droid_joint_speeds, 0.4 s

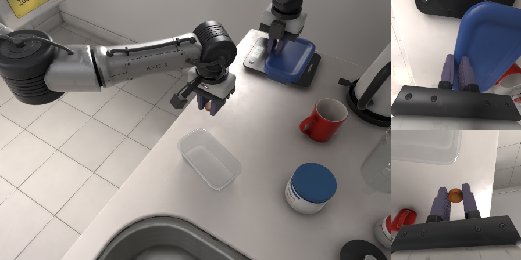R joints 88 10 -91 60 89 -87 -37, 645 -35 120, 0 1 -100, -100 4 0, 24. L joints 92 19 -94 47 93 -88 -62, 707 206 154, 0 0 -100, 100 0 0, 11. Torso joints 347. Base. Camera 858 -446 657, -31 50 -81, 85 52 0

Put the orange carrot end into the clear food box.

[-0.03, 0.22, 0.03, -0.10, -0.03, 0.01, 0.23, 0.79, 0.00, 0.00, 0.00, -0.01, 0.00, 0.00, 0.00, 1.00, 0.003, 0.000, 0.000, 0.000]
